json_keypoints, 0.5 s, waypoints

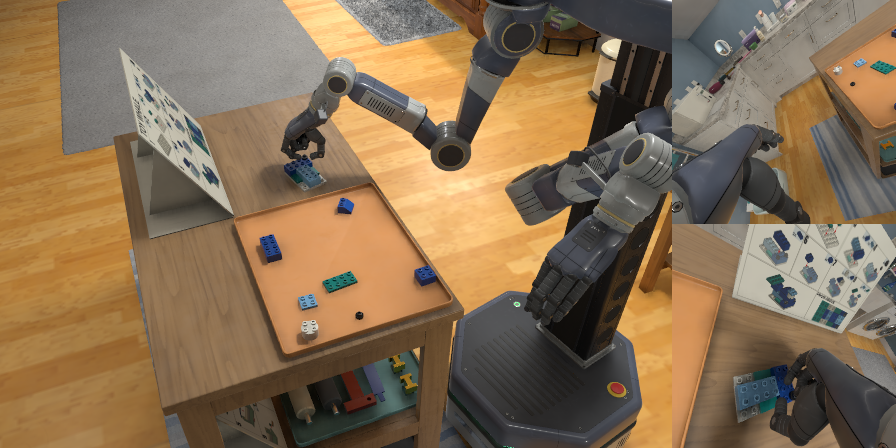R 435 -481 44, -9 8 -99, 72 -68 -12, 10, tips 18 29 106, 17 65 108, 7 44 68, -10 42 59, -21 39 53. L 382 238 180, 0 0 -100, -100 0 0, 96, tips 15 12 123, 21 -106 124, 4 -106 125, -13 -107 122, -28 -104 102. Camera 1009 638 920, -38 -65 -65, -84 53 -5
{"right": {"points": [445.3, -490.1, 162.7, 423.8, -470.3, 45.3, 445.6, -491.0, 41.7], "thumb": [17.8, 29.1, 106.3], "index": [17.3, 65.3, 108.3], "middle": [6.8, 43.5, 67.9], "ring": [-9.8, 41.6, 59.1], "little": [-21.3, 39.5, 53.5]}, "left": {"points": [381.6, 237.9, 300.3, 323.7, 237.8, 180.3, 439.7, 237.7, 180.4], "thumb": [15.1, 12.0, 123.1], "index": [21.1, -105.7, 124.2], "middle": [4.0, -106.2, 125.3], "ring": [-12.5, -106.9, 121.5], "little": [-28.1, -104.4, 102.2]}}

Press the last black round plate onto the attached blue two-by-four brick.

{"right": {"points": [504.3, -301.1, 165.4, 485.3, -287.4, 46.8, 508.9, -305.0, 44.7], "thumb": [17.7, 29.9, 106.3], "index": [17.2, 64.5, 107.8], "middle": [6.3, 43.3, 73.8], "ring": [-9.8, 40.4, 65.6], "little": [-21.4, 39.2, 59.1]}, "left": {"points": [381.6, 238.7, 300.1, 323.7, 238.4, 180.1, 439.7, 238.3, 180.1], "thumb": [15.0, 12.0, 123.1]}}
